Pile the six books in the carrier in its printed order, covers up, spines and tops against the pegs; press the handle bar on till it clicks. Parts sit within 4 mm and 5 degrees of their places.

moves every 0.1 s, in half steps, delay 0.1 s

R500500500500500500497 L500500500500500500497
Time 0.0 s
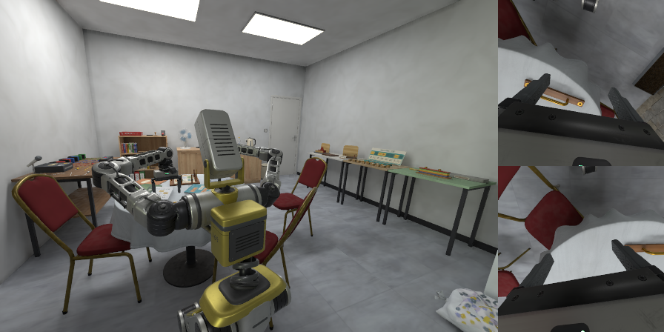C512 R469586541500600500417500445110e538543523 L394591491500600500417500444110e367548425

R500500500500506500500 L489500512508498504500
R497500499500514500495 L470498530519496514495
R493502500500526500500 L450492551533496524500
R492502498500536500494 L432482568544496533494
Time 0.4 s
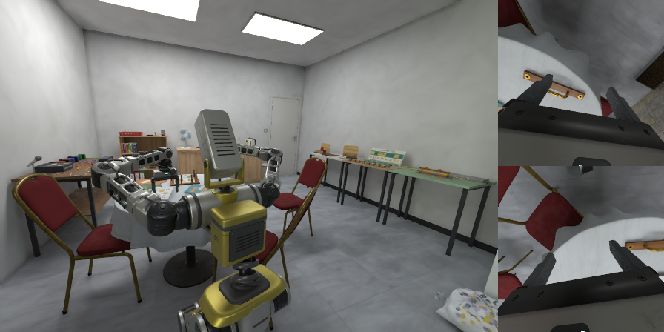C512 R468587541500600500413500451102e537543523 L389591496493599510418500443102e366548424

R492502498497540499500 L425468575553498539500e495490479
R492502498497542499494 L426452577555502542494
R490502500497544499500 L433436575556508544500
R490502500497546499493 L441424569555514545493
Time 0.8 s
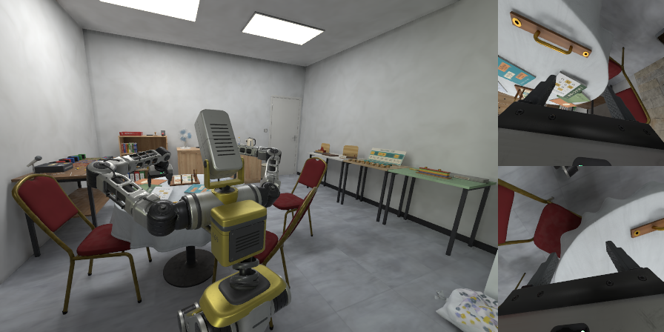C512 R466587541500600498402500480090e535542523 L373583512466582546418498443090e365547421

R489502498494548499500e491490497 L457408561554520548500
R489502498493550500492e491490497 L472398555554526550492
R489502498492552503500e493494497 L494392548552532554500
R488504496491554504492 L518390536548538559492
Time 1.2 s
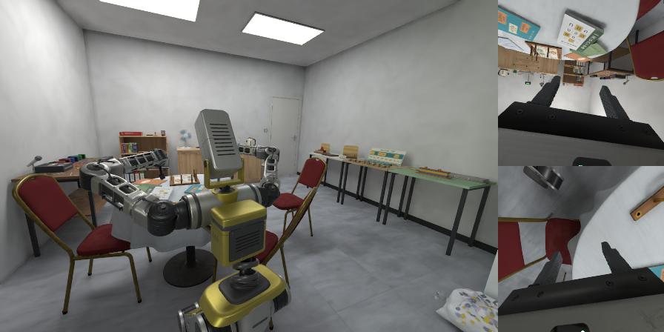C512 R464587541499600494402500518075e533540522 L365562525453541578412487454075e363548416

R486502497491556504500 L542394522543544563500e488510472
R484502498489558505492 L564408509537548565492e488512472
R483502497488560508500 L584430499528550570500e488518475
R483502497488560511492 L597456487521552573492e489516473
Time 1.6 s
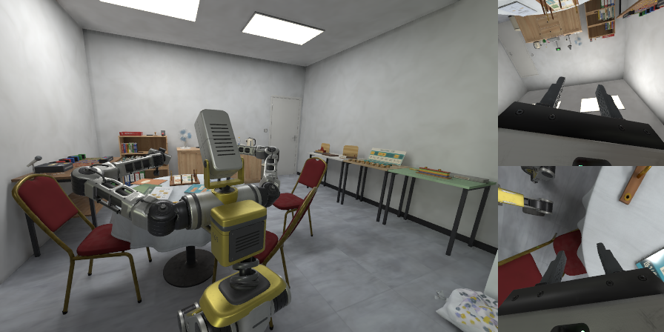C512 R461588540491599488419500558059e533540522 L376541529476496597414454477059e361550410

R483502500487560513500 L602486476512552574500
R483502500489560515493 L603516466503550575492
R481502501490558517500 L591544460497544577500
R481500501492556517493 L576568455491540576493
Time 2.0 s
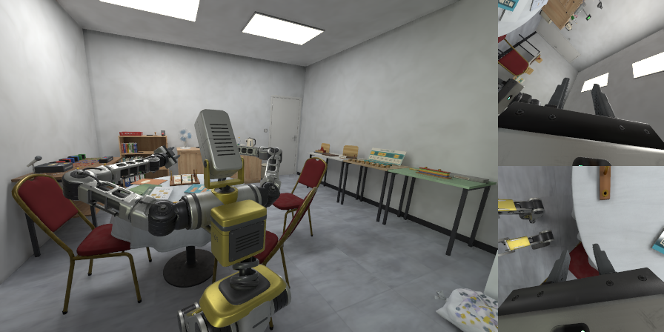C512 R457589540475596487453500588044e537541522 L398540523519489597449414501043e360551404

R482500502495554521500e534500489 L554584456486534572500
R483500504496554522493e535498488 L534594455484528572494
R483500504497552521500e533498487 L513600455482522573500
R485500506500550522493 L492602457479516572493
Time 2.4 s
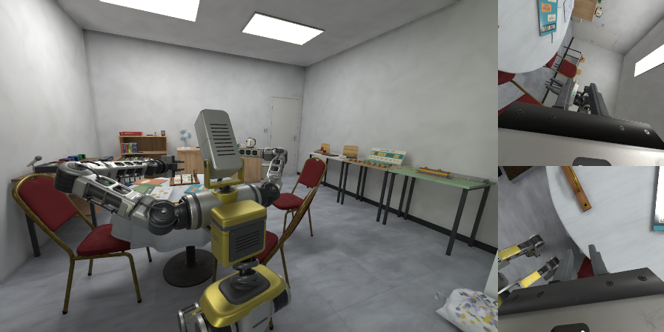C512 R453589540457590497493500600030e544541520 L408559513541517589505402517030e362543397

R489500505501540519500 L480582463482508558500
R492498503502526513500 L477550477487502538500
R495500503501518509500e509506499 L478534486491500526500
R495500503502516506500 L480528489493500522500
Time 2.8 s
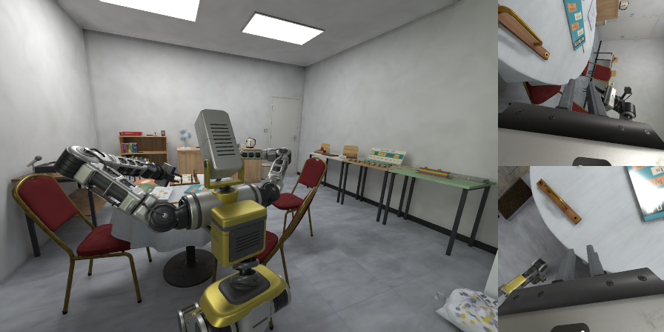C512 R450588541447584510519500598023e549541518 L404575506534542584542413526023e370531393

R497500502502516506500e506508501 L482528488493500522500e508492497
R496498501503516508500 L481528486493500522500e497504495
R495500503503516508494 L478528486494500523494e494506495
R495500503504518509500e507504500 L470528484495498528500e494508492
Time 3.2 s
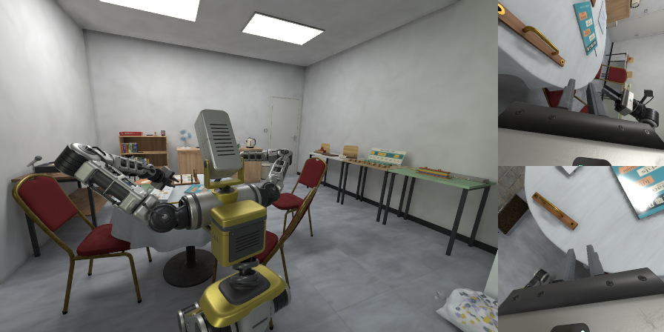C512 R449588542444581518531500595023e551542518 L400581503527552581556423531023e372529392

R495500503505522511500 L460528484493496532500e493510490
R495500503505522511500e504510502 L458526485493496532500e496508491
R493496505506524513493 L453528481492496534493e496508491
R494500509508534516500 L430530475491492550500e493512486
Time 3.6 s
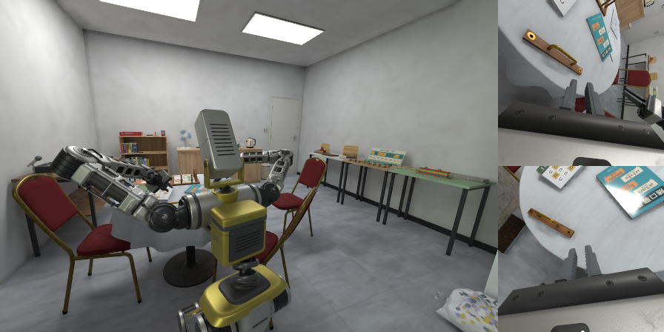C512 R448588543442575530546500589009e552543518 L392587500512561579572440536009e371530390

R491498508514544520497e484500508 L405524468492486563497e486522480
R491498508518548519500e471502515 L394508466495480567500e480534477
R493496512519548521495e459492514 L395492467496478565495e476544480
R494494509517538518500e456486510 L415482471498482554500e477544484
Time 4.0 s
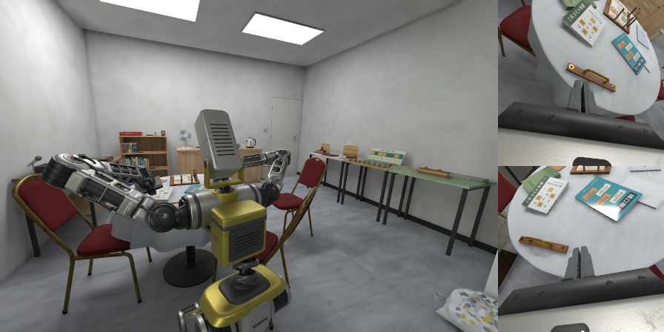C512 R447588545446563557572499569000e548542519 L372591492474562574585479548000e368535386

R496496505513528513500 L439478478500486539500e482536488
R499498503507516507500 L469486490502490521500e489522495
L491496497500496507500
hold
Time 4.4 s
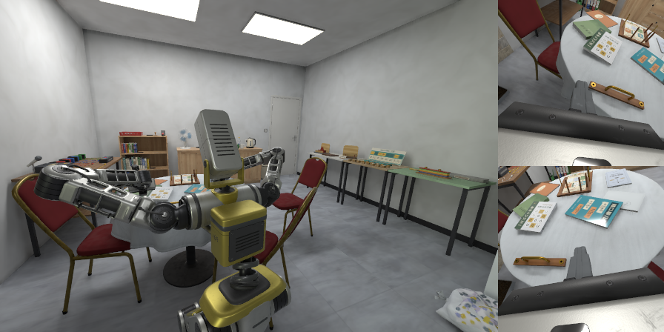C512 R446587545453553570583500556000e541540520 L361587488453553570583500556000e364543383

hold
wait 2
R489490502497490488510 L504488499e498506497
R478480503491478477511 L509476499e495508493
R471484503486468469500 L511478498e495508496
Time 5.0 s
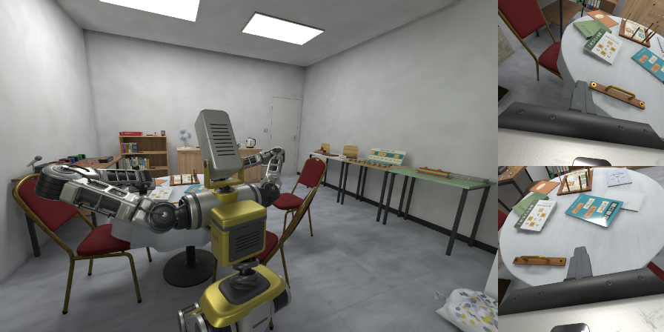C512 R445587546453556568581498558009e540539520 L361586488453553570583500556000e364544383

R468496503482460464507 L513484498e497504499
R465506502481458462500 L515490497e498504501
R467510501480458460507 L515494497e498502501
R468516500480458460500 L515498497e497504502
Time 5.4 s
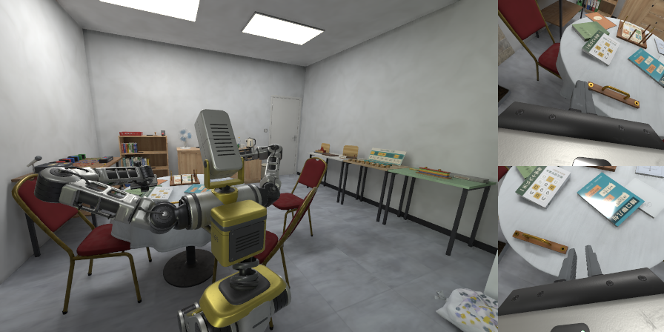C512 R438585546454575547560487579018e535536519 L364582488453553570583500556000e363545383

R470520501482458459507 L515498497e495506503
R471526503482458459500 L513500498e495508503
R471532503481458462507 L513502498e496506505
R472544505481458462500 L515504497
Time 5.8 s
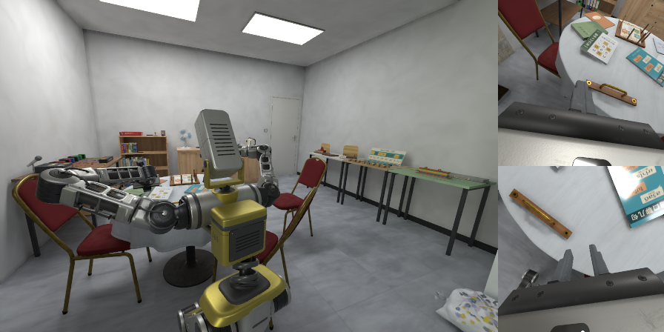C512 R431589547470593523528486595032e519538522 L367582487453553570583500556000e362546384

R475554505483458461505 L515508497
R477570506485464467500 L513512498
R482580505489472476500 L511514498
R491568504494484485500 L507512500
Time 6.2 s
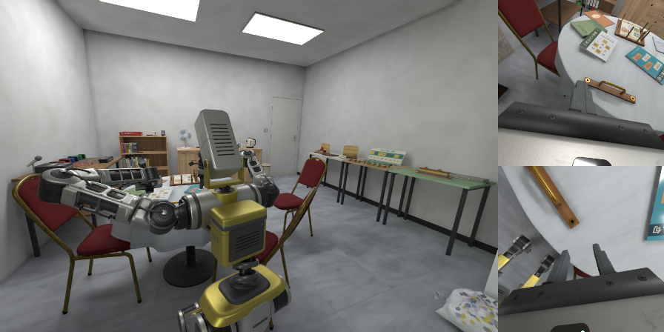C512 R426601547493600503496497600044e497547522 L370584487453553570583500556000e362546385

R497544502 L503510501
R499520503
R501506502
R501500502500500500500
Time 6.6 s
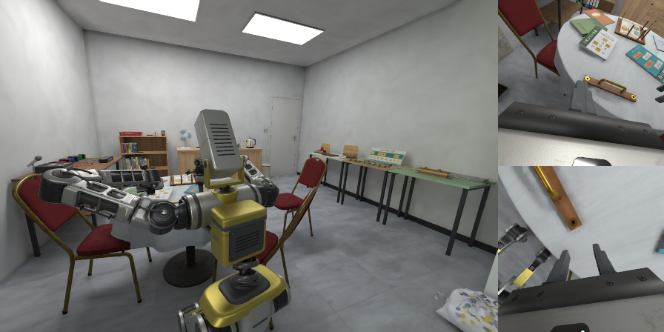C512 R424612548500600500488500599044e491553522 L371586487453553570583500556000e362547386

hold
hold
hold
B501500505
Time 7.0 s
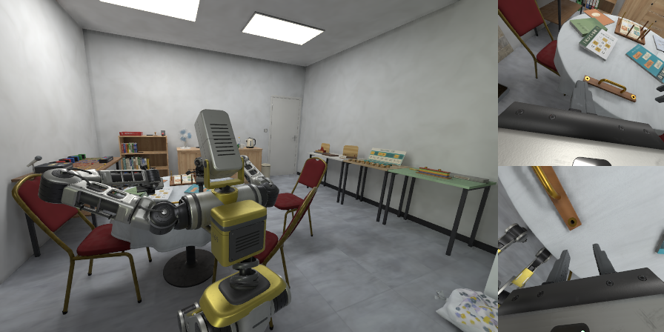C512 R424612548500600500488500599044e491554522 L371586487453553570583500556000e362547386

B504500518
R497500499 L499500498 B507500536
B510501551
L498500497 B512501558
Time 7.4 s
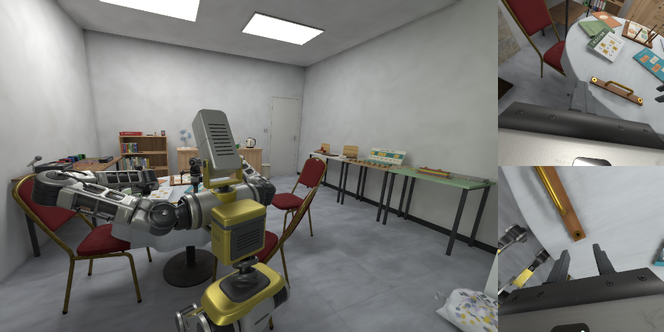C512 R413612545500600500481500598044e485554523 L365585480448553566579500562000e363547380

R499500498 B512500558
B510500551
B507500537
B503500518
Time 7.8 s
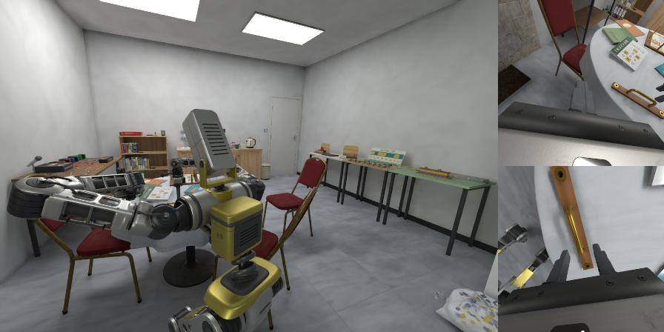C512 R390612535500600500465500594044e463554526 L353585463437553557567500574000e368547364

R501500502 L501500502
R504500502 L502500503
hold
hold
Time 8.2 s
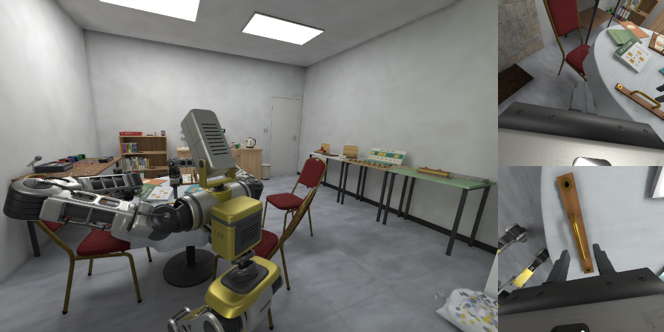C512 R388612534500600500463500593044e459554526 L352586461436553556566500575000e369547361

hold
R502522499
R501544497500500500497
R499556498
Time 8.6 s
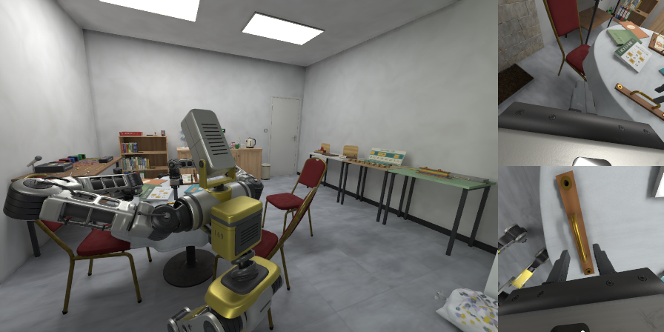C512 R388615534500600500463500593044e460554526 L352585461436553556566500575000e369547361

R499554498500498500497
R502550499
R500540500
R500524500
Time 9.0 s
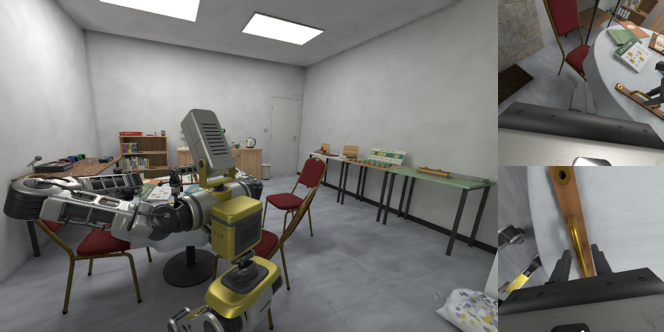C512 R388627534500600500463500593038e459560528 L352585461436553556566500575000e369547361

hold
hold
R500500500500500500462
hold
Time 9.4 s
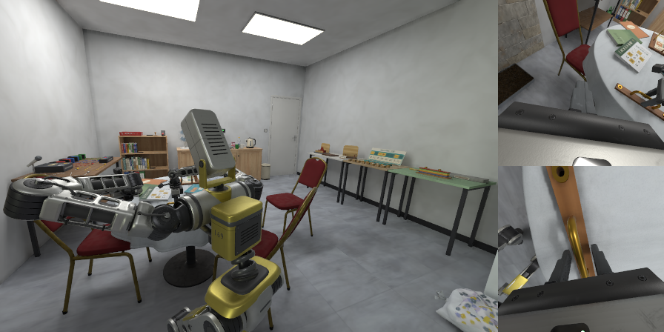C512 R388629534500600500462500593033e459561528 L352585461436553556566500575000e369547361

hold
hold
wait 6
R500478500 L500480500
R500454500 L500462500
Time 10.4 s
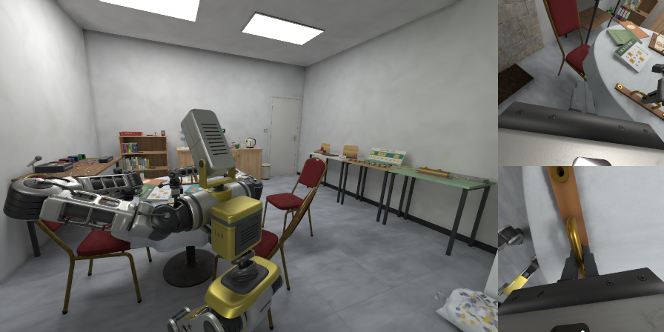C512 R388628534500600500463500593011e459561528 L352585461436553556566500575000e369547361

R503428501 L501462502
R503412501 L499472503
R506406501 L501478504501500502500
R510406500 L500478507502500503500
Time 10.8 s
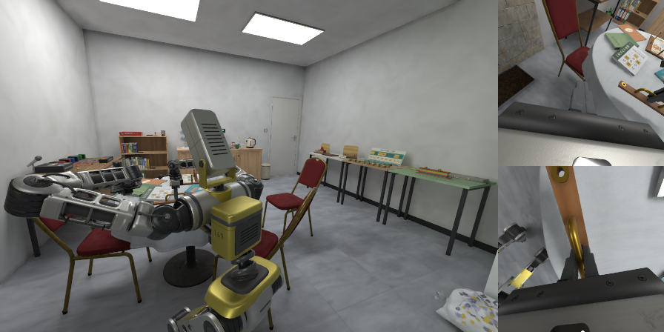C512 R389612534500600500462500593011e460555527 L352578462436553556566500575000e370545361

R518408502 L500478510502500503500
R522410504 L500476514505500504500
R529412504e524456493 L501476519506500505500e503482515
R538414506e531456496 L501480523506500505500e504480519
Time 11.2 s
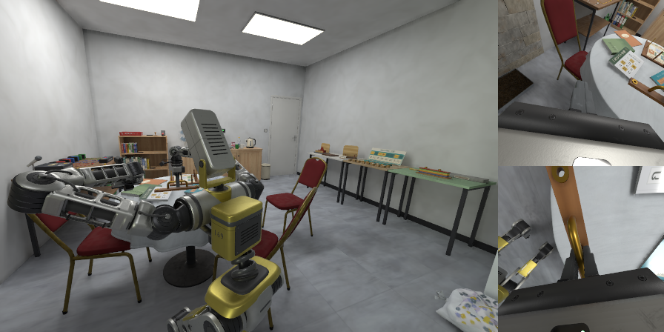C512 R393592534500600500462500593011e463546525 L352573464435550557566500575000e370543362

R548420506e538460503 L501478530508500509500
R556428508e546466507 L502480538510500510500
R566440511e558470514 L502482542511500512500
R572452509e565476517 L502484545512500514500
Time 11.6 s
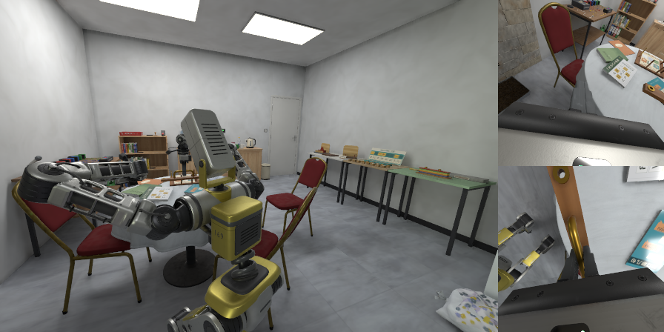C512 R404575536500600500462500593011e472537526 L352568472432542560566500575000e370538368

R566468508 L502488542511500512500
R551484507 L503494532508500509500
R527494504 L501498516
L501500504501500502500
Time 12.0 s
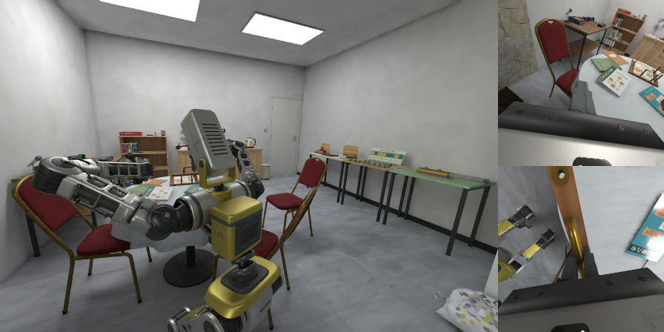C512 R417569538500600500463500593011e485533530 L353566480429532562566500575000e370536377

R500498500
L500500500
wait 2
B500500499
B498500495
